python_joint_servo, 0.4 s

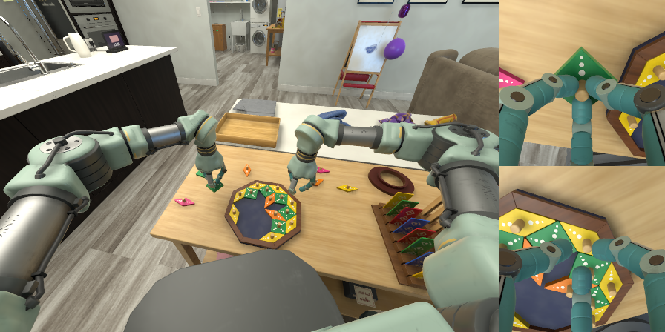R joints 90 52 -98 109 -123 99 17, 471 -272 91, 1 0 -100, -99 -16 -1, 20, tips 0 -18 146, 16 10 146, -15 9 146. L joints 90 10 -98 73 -118 99 -38, 565 22 90, 0 0 -100, 33 -94 0, 8, tips 0 12 146, 10 -6 146, -10 -6 146. Torso joints 263. Base. Head -12 43. Camera 108 -19 584, 71 -15 -68, -21 -98 0
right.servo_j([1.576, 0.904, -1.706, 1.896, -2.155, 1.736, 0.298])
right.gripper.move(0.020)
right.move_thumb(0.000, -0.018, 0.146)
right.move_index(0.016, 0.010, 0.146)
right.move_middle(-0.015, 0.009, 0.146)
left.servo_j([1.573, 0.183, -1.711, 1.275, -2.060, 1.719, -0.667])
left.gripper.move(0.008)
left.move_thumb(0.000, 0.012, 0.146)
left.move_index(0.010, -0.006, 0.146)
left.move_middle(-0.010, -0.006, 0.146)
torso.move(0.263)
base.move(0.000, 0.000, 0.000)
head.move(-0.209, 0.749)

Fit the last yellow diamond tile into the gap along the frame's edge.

right.servo_j([1.593, 1.105, -1.735, 1.721, -2.109, 1.705, 0.000])
right.move_thumb(0.000, -0.017, 0.146)
right.move_index(0.015, 0.009, 0.146)
right.move_middle(-0.015, 0.008, 0.146)
left.servo_j([1.586, 0.110, -1.712, 1.356, -2.057, 1.731, -0.646])
left.gripper.move(0.000)
left.move_thumb(0.000, 0.009, 0.144)
left.move_index(0.005, -0.003, 0.144)
left.move_middle(-0.005, -0.003, 0.143)
